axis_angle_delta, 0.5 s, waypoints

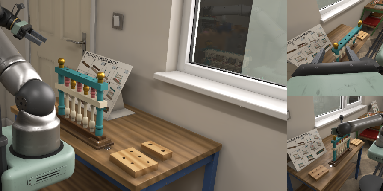R 327 483 386, 62 -61 -49, -70 -71 -1, 70. Base. Camera -441 -921 657, 68 66 -31, 71 -70 7

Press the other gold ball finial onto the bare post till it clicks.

done
